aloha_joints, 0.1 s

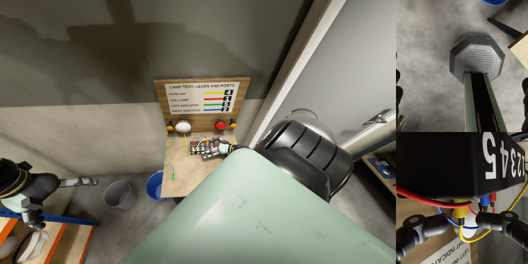R joints 5 69 -87 83 59 10 -18, 411 -441 895, 91 27 -33, -28 96 1, 25, tips 0 -22 128, 23 103 129, 0 21 130, -23 102 129. L joints 119 39 -114 121 -74 16 -100, 451 179 1184, 0 0 -100, 0 -100 0, 126, tips 0 76 145, 23 -74 147, 0 -74 147, -23 -74 147. Torso joints 914. Base. Head -43 52. Camera 109 -53 1634, 45 -43 -79, -69 -73 0
[2.075, 0.682, -1.989, 2.118, -1.295, 0.284, -1.747, 1.00, 0.000, 0.076, 0.145, 0.023, -0.074, 0.147, 0.000, -0.074, 0.147, -0.023, -0.074, 0.147, 0.093, 1.208, -1.524, 1.455, 1.037, 0.167, -0.316, 0.20, 0.000, -0.022, 0.128, 0.023, 0.103, 0.129, 0.000, 0.021, 0.130, -0.023, 0.102, 0.129, 0.914, 0.000, 0.000, 0.000, -0.758, 0.902]

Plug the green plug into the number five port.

[2.075, 0.682, -1.990, 2.117, -1.295, 0.284, -1.749, 1.00, 0.000, 0.076, 0.145, 0.023, -0.074, 0.147, 0.000, -0.074, 0.147, -0.023, -0.074, 0.147, 0.095, 1.293, -1.534, 1.611, 0.984, 0.093, -0.338, 0.20, 0.000, -0.022, 0.128, 0.023, 0.102, 0.130, 0.000, 0.021, 0.130, -0.023, 0.102, 0.129, 0.914, 0.000, 0.000, 0.000, -0.757, 0.902]
